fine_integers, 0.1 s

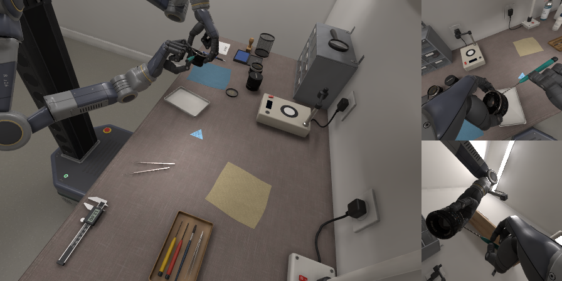R 494 8 231, 94 34 1, -15 39 91, 0, tips 18 36 107, 19 54 108, 7 46 63, -10 43 56, -22 42 51. L 475 108 187, -23 -35 -91, -97 1 24, 55, tips 15 -14 125, 24 -83 125, 6 -84 125, -10 -43 55, -22 -42 51. Camera 685 -605 596, -8 65 -75, 94 30 16
49430,770,23054,6498,15488,11536,0,1783,3568,10675,1879,5409,10758,677,4553,6302,-976,4285,5598,-2218,4155,5114,47477,10786,18733,19546,-18831,1110,5482,1542,-1350,12452,2392,-8290,12511,598,-8375,12500,-1005,-4328,5540,-2190,-4177,5074

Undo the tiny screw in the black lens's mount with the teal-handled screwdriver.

49466,762,22951,7247,16123,11145,57,1783,4168,10375,1971,4734,10324,676,4558,6300,-988,4313,5646,-2192,4156,5111,47537,10796,18750,19546,-18821,1108,3969,1940,-5542,11156,2157,-6174,12135,592,-6279,11908,-1019,-4358,5522,-2149,-4176,5071
